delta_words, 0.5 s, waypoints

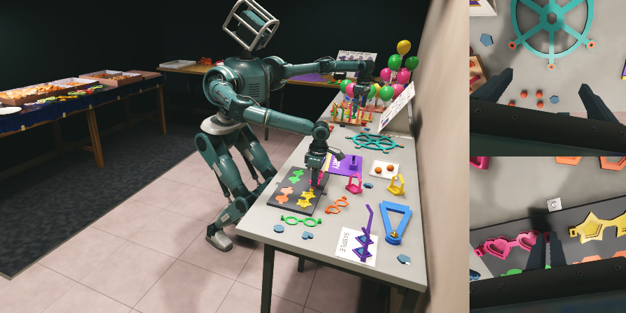R 311 606 1074, 0 100 0, -43 0 -90, 9. L 651 467 1614, 0 100 0, -64 0 -77, 110. Base. Camera 1349, 0 42 91, 100 -1 0

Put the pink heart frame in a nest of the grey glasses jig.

R left 1 down 6 tipaway 0 close 9 B500500500
